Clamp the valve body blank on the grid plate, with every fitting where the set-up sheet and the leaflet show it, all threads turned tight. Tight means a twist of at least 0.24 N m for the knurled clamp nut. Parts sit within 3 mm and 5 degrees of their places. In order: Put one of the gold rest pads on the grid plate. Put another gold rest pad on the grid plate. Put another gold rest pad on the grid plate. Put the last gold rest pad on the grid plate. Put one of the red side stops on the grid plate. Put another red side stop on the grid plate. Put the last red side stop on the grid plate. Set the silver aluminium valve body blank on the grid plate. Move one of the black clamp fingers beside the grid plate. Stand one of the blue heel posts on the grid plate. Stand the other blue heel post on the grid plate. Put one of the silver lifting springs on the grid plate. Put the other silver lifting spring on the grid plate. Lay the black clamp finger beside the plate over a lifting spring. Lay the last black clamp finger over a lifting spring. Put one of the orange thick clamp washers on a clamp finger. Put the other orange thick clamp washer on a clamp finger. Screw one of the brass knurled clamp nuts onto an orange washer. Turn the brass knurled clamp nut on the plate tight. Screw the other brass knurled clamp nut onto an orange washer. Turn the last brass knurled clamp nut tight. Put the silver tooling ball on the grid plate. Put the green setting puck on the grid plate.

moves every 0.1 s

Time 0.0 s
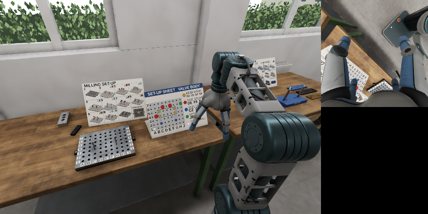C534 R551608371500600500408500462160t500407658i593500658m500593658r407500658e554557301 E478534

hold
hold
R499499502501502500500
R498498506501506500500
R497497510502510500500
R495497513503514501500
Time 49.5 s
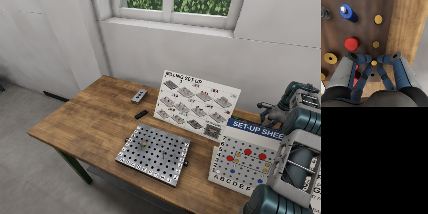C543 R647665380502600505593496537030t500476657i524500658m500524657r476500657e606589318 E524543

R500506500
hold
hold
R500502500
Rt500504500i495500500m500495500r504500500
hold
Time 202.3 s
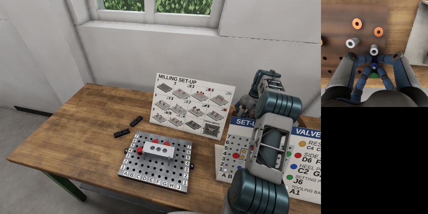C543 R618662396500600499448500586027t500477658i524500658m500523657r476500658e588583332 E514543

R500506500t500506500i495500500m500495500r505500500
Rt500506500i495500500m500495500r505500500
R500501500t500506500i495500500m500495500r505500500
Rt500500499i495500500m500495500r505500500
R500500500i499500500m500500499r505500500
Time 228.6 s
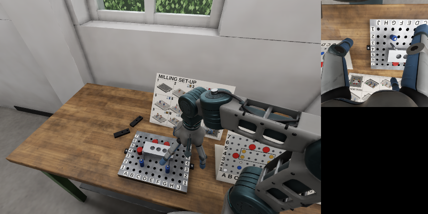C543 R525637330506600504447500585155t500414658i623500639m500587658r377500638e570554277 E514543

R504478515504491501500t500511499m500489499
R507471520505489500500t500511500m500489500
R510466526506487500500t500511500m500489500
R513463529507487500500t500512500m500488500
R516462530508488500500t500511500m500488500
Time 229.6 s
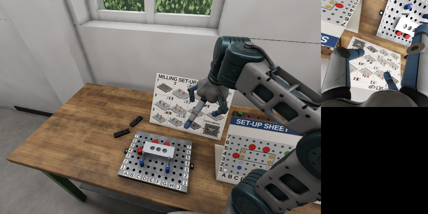C543 R542603359499596526425482563080t500452658i624500638m500551658r376500638e568554279 E514543

R541483527505509502500t500513500m500488500
R545488524504511502500t500513500m500487500
R547492521503512502500t500513500m500487500
R548498519503510502500t500506500m500487500
R550504516503508502500t500506500m500494500e526506503
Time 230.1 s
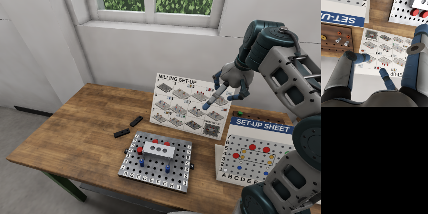C543 R566597371501595531438476574042t500471658i624500638m500532658r376500638e573554282 E514543

R550510513502506501500m500494500
R548516510t500504499m500496499r501500501
R545522508500499499500t500506497i497500502m500490496r502500502
R544527506499496498500t500500499i500500499m500498500r499500500
R542531504498493497500t500498501i501500499
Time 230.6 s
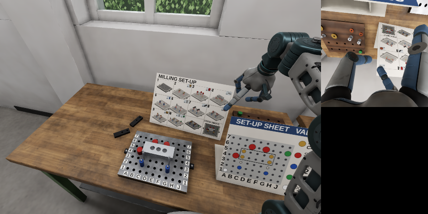C543 R592607377502595531440476576026t500477656i622500640m500523656r377500639e583558286 E514543

R539534503496490497500
R536536502495488497500
R534537503494486496500
R530536502493485496500
R527535502492485497500
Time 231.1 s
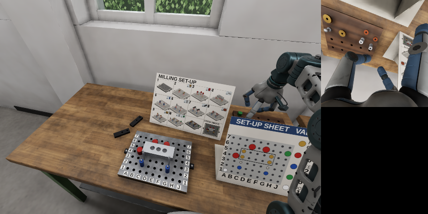C543 R611626378502598522422488561032t500474658i624500638m500525658r376500638e592563294 E514543

R525534502492485498500
R522533502492485498500
R519531502493485498500e511519520
R518529501493486498500e510521518
R516526500494488499500e508517516
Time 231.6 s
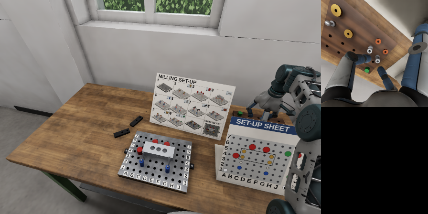C543 R622643378501600507407498538032t500474658i624500638m500525658r376500638e598573306 E514543

R512522501495490500500
R509517501496492500500
R507514500497493500500
R504511501498496499500
R502509501
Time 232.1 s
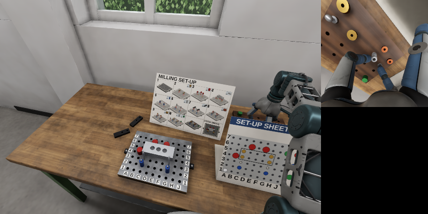C543 R627653378500600500403500524032t500474658i624500638m500525658r376500638e601579312 E514543

R500506500
R500503499500500500500
R500502500
hold
R500500500
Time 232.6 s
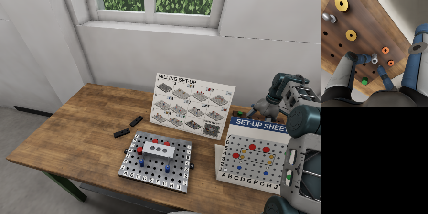C543 R627655378500600500403500524032t500474658i624500638m500525658r376500638e601580312 E514543

hold
hold
R500505500
R500510500
R500513500
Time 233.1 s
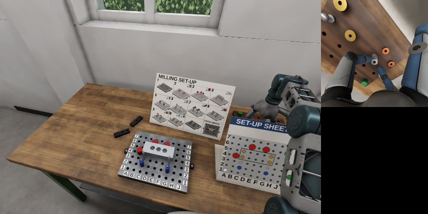C543 R627657378500600500403500524032t500474658i624500638m500525658r376500638e601580312 E514543

R500512500t500505500m500495500
R499509500
R499506500t500506500m500495500
R500503500t500506500m500494500
Rt500506500m500495500
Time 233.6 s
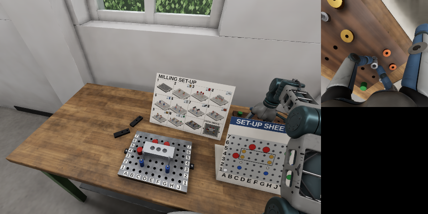C543 R627661378500600500403500524019t500481658i624500638m500519658r376500638e601581313 E514543

Rt500506500m500494500
Rt500502498m500496498
Rt500506496i496500504m500490494r503500502
Rt500510494i493500506m500484490r506500506
Rt500511494m500483490r507500506
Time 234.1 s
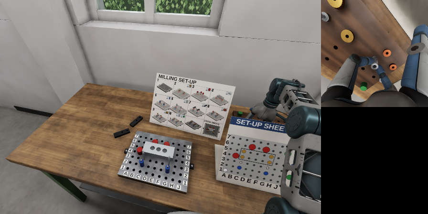C543 R627661378500600500403500524014t500484657i621500641m500516657r378500640e601581313 E514543

Ri493500505m500484492r507500505
Ri493500505r507500505
Rt500510495i493500505r507500505
R500499500i493500505m500484491r507500505
R499492500i493500505r507500505
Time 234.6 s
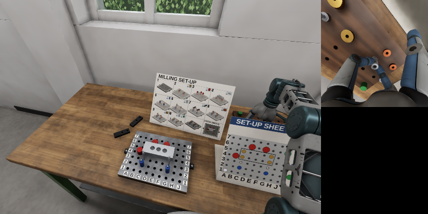C543 R627661378500600500403500524013t500485657i611500648m500517657r389500648e601581313 E514543

R498484500i493500504r507500504
R494479500501503500500i493500504r507500504
R488476499502507500500i494500503r507500504
R480470499502511499500i494500503r507500503
R472464498503514499500
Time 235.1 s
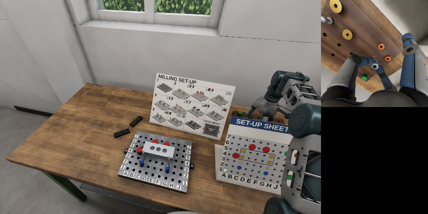C543 R622649378501600502406500533013t500484657i601500654m500516657r399500654e597575309 E514543

R466461498504515500500
R463461497504516500500
R460463497504517501500e482484483
R456466496504517501500e482487483
R456469495503516501500
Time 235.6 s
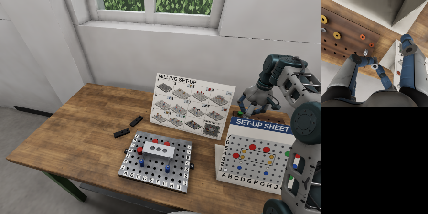C543 R602629377503599510420496560013t500485657i599500655m500516657r402500655e587565299 E514543

R453472494503514502500
R450478494502512502500
R449482492502511502500
R447487491501509502500
R446491490501506502500
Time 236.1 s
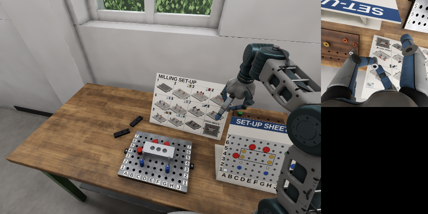C543 R575618373503599514436491576013t500485657i599500655m500516657r402500655e577559292 E514543

R447496489
R447499487500500502500
R447502485499497501500
R448504484499494501500
R448505483499491501500
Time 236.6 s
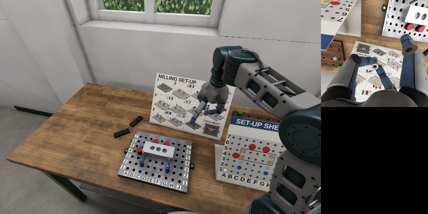C543 R547618366501599515435489575013t500485657i599500655m500516657r402500655e569557289 E514543

R449506481499488500500
R450507480499486500500
R450509479499484500500
R451509478499483499500
R452510477499483499500
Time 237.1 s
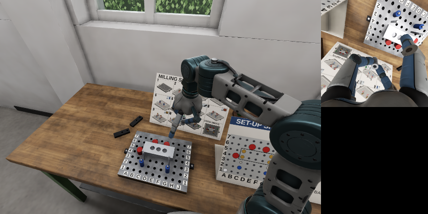C543 R519622355499599513418491556013t500485657i599500655m500516657r402500655e562556288 E514543

R451510477498483499500
R452511477497483499500e480508506
R452512477497484499500e477508508
R454512477497486499500
R457512479496490499500
